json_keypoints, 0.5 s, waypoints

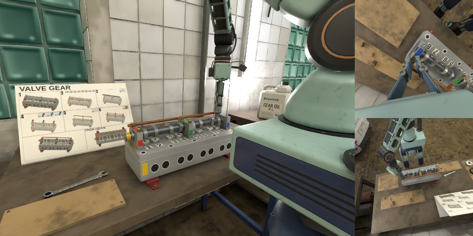R 451 -158 1002, 1 0 -100, -79 62 0, 13. Base. Camera -89 393 1159, 81 -52 -27, -53 -85 2
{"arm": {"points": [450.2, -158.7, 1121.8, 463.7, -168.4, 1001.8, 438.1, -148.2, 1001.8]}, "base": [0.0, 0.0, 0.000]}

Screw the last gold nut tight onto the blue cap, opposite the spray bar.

{"arm": {"points": [450.1, -158.2, 1126.7, 469.5, -172.2, 1006.7, 432.1, -142.7, 1006.7]}, "base": [-0.3, 0.3, 0.000]}
